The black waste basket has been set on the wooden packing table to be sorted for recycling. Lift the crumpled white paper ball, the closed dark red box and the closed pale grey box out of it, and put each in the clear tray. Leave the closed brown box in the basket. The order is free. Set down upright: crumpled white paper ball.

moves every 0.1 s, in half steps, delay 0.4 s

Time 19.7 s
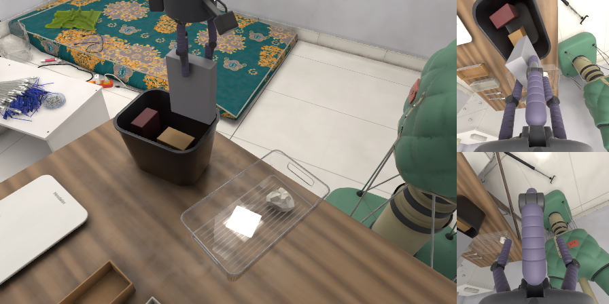C547 R534576448500600500543500590102e616483457 L491581375500600500543500590041e568487345

L581536416499524497500
L575554422499524497500
L564576435498522499500
L551592448500520500500
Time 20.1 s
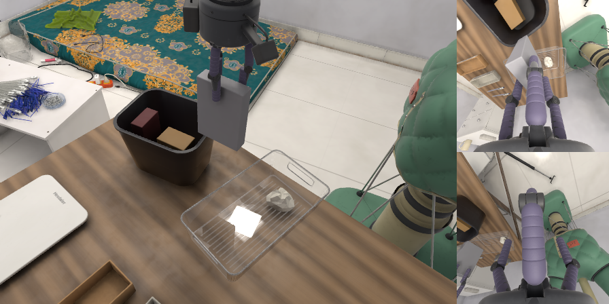C547 R534576448500600500543500590102e616483457 L506582358499600500554500584041e580478334

L537606466500518500500
L524610479500516500500
L514598490
L508580496497506501500
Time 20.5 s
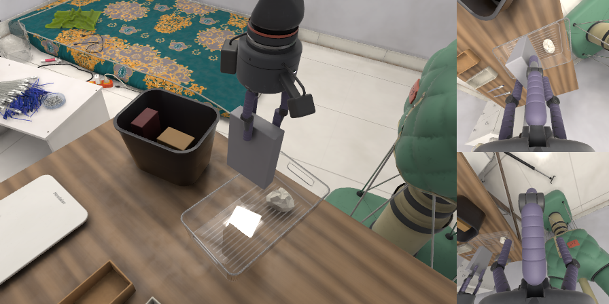C547 R534576448500600500543500590102e616483457 L518589345500600500565500576041e587476327

L503556499
L504540501499500502520
L502520501
L504508501500500500500
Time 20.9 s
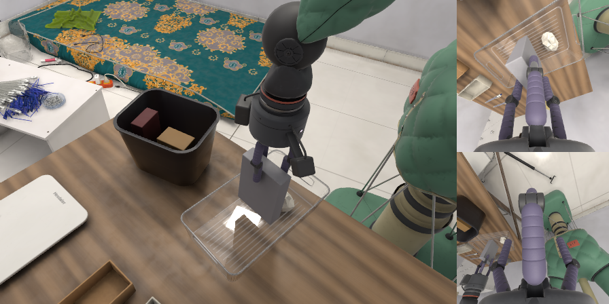C547 R534576448500600500543500590102e616483457 L524611338500600501573499568041e581484325

hold
L502496501
hold
hold
